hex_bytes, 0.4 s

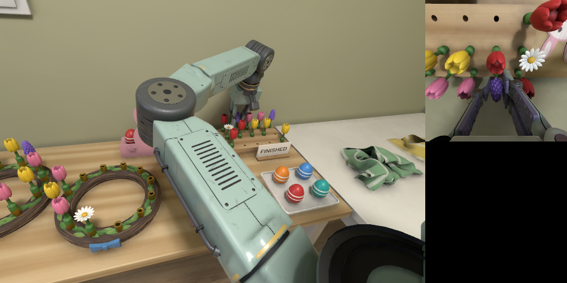R 117 382 685, -7 97 25, -96 0 -28, 22. Camera 455, 4 58 81, 100 -8 0

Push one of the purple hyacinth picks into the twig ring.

7B480D6C3800800800D7D
